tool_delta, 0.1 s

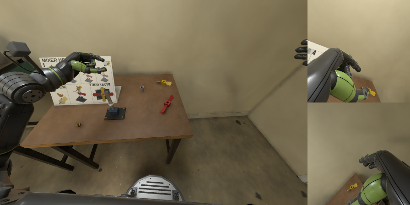R 347 84 240, -73 25 64, 68 8 73, 96, tips 15 -12 123, 21 106 124, 4 106 125, -13 107 122, -28 104 102. L -203 190 383, 84 32 43, 36 25 -90, 24, tips 16 -19 124, 16 -73 125, 6 -44 73, -10 -40 65, -21 -39 59. Base. Camera 527, 0 73 68, 100 0 0

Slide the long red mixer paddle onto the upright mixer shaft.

R500500500500500500500 L486510548506490493509t499505500i499492500m500500501r500500501l500500501 B500500500
